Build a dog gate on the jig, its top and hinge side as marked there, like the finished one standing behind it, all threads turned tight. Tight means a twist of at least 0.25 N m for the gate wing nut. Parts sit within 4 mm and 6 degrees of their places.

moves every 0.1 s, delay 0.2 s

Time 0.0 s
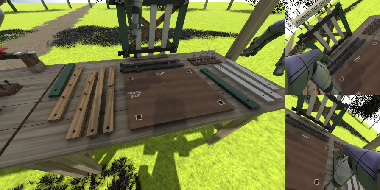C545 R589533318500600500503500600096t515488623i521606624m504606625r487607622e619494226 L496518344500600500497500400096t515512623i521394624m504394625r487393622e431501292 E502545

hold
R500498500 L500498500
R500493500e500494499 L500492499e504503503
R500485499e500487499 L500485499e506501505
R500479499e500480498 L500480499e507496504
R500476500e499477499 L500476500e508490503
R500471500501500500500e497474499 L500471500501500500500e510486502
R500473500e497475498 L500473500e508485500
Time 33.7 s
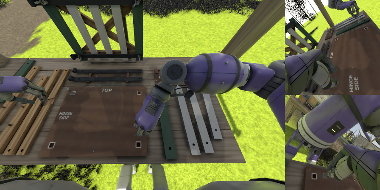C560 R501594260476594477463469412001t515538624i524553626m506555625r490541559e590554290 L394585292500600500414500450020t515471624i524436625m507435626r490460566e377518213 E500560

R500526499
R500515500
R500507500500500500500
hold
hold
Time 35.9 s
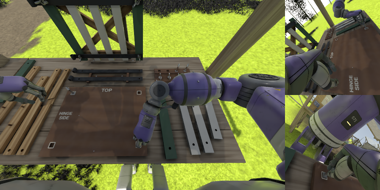C560 R501610259478594474470469410001t515538625i524553626m506554625r490541559e587560288 L394586292500600500414500450020t515471624i524436625m507435626r490460566e377518213 E500560

R494500494508500492500t499506498
R495500495509500492500e484490514
R495500495508500492500e483490513
R495500495507500493500e483492511
R495500495507500494500t499504498m500498499
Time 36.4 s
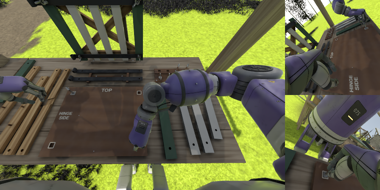C560 R499611257492599488467486407001t515538624i524553626m506555625r490541559e579556294 L394585292500600500414500450020t515471624i524436625m507435626r490460566e377518213 E500560

R495501494506500494500t500504499r500500501
R495501495505500495500i500498499
R496501496503500496500
R498500498502500498500
hold
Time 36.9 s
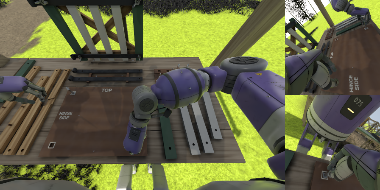C560 R497611254502600498466499406001t515538624i524552625m506555625r490541560e571555298 L394586292500600500414500450020t515471624i524436625m507435626r490460566e377518213 E500560

hold
Rt500503499
Rt500501500i500499500m500499500
Rt500499500i500501500m500501500
Rt500499500i500502500m500502500
Rt500498500i500503500m500502500
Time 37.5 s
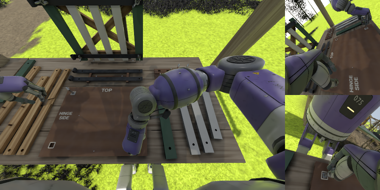C560 R497611254502600499466500406002t515537625i524553625m506556626r490541560e571554299 L394586292500600500414500450020t515471624i524436625m507435625r490460566e377518213 E500560

Rt500497500i500503500m500503500
Rt500494500i500508500m500506500r500500501
Rt500493500i500509500m500506500r500499504
Rt500496500r500499505
hold
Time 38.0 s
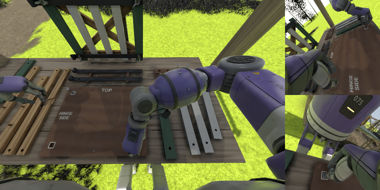C560 R497611254502600499466500406015t515531625i524561625m506562625r490541561e571554299 L394586292500600500414500450020t515471624i524436625m507435626r490460566e377518213 E500560

Rr500500502
hold
Rr500500501
hold
R500498500
R500487500
R502476504500502500500
R510470517500510500500
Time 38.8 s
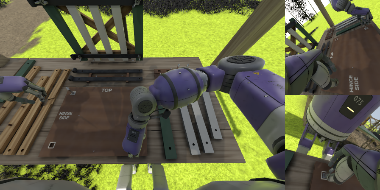C560 R497610254502600499466500406019t515530625i524564625m506564625r490540566e571553299 L394586292500600500414500450020t515471624i524436625m507435626r490460566e377518213 E500560

R518472531500518500500
R525484543499525500500e553480482
R529495550499530500500
R530500552500532500500
R530501553501532500500
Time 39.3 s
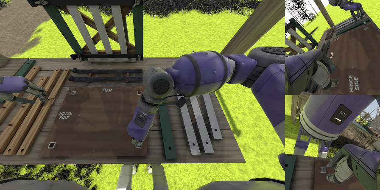C560 R505598269501600498441499419019t515530625i524564625m506564625r490540566e592544292 L394586292500600500414500450020t515471624i524436625m507435625r490460566e377518213 E500560

R529501552501531500500
R529501552500531500500e526490476
R530501553500531499500
R530501553501531499500
R530501553501531500500
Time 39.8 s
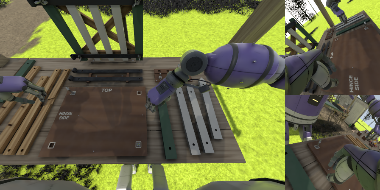C560 R520599296500600497406499465019t515530625i524564625m506564625r490540566e609539278 L394585292500600500414500450020t515471624i524436625m507435626r490460566e377518213 E500560

R529501551501531500500
R529501551501531499500e505494494
R530500553501532499500e503493497
R529500553501531500500e500495501
R529502553501531500500
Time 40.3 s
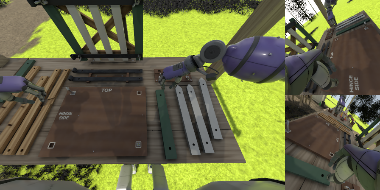C560 R536599324500600498402500522019t515530625i524564625m506564625r490540566e613537273 L394585292500600500414500450020t515471624i524436625m507435625r490460566e377518213 E500560

R529501552501531499500
R529500552501531499500
R528500552500531499500
R525502548500529499500
R522503542501525499500e487498516
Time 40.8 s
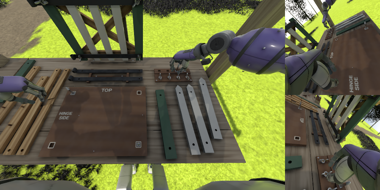C560 R552599352499600499430500571019t515530625i524564625m506564625r490540566e610537277 L394586292500600500414500450020t515471624i524436625m507435626r490460566e377518213 E500560

R518506534501520499500
R510511520501512499500
R504515509501506500500
R501511503
hold
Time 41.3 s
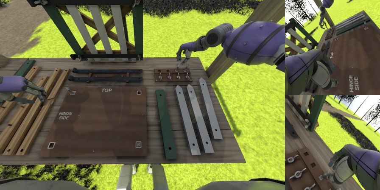C560 R561603369499600499460501591019t515530625i524564625m506564625r490540566e605538283 L394585292500600500414500450020t515471624i524436625m507435626r490460566e377518213 E500560

hold
R499500499
hold
hold
hold
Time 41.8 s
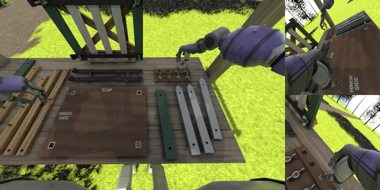C560 R561604370499600500460500592019t515530625i524564625m506564625r490540566e605538283 L394585292500600500414500450020t515471624i524436625m507435626r490460566e377518213 E500560

R498508500500500499500
R497515499500501499500
R498518499
R500513500
R500508500
hold
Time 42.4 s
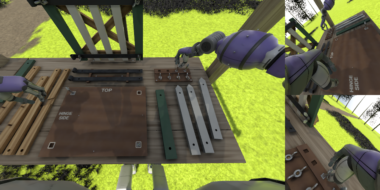C560 R560610369500600500461500592019t515530625i524564625m506564625r490540566e603541284 L394585292500600500414500450020t515471624i524436625m507435626r490460566e377518213 E500560

hold
hold
Rt500506500i500495500m500495500
hold
Rt500506500i499495500m500495500
Rt500506500i499495500m500494500
